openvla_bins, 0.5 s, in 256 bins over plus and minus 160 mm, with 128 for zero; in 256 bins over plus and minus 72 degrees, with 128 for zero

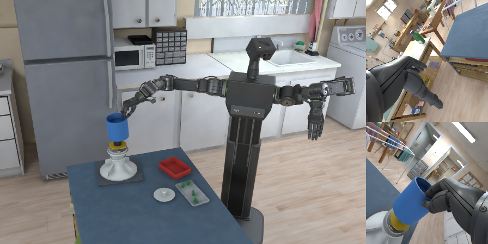R -303 -27 1942, -33 91 24, -76 -11 -64, 0, tips 13 37 103, 20 47 105, 6 47 105, -8 35 48, -18 35 43. L 584 48 1666, -4 89 45, 23 -43 87, 81, tips 13 10 103, 18 -89 104, 3 -90 105, -11 -90 102, -24 -88 86. Base. Camera 1202, 4 -89 -45

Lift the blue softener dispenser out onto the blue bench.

151 199 85 125 127 130 2 127 127 129 128 128 128 128 128 128 128 128 128 128 128 128 128 128 128 128 128 128 255 128 128 128 128 128 128 128 128 128 128 128 128 128 128 128 128 128 128
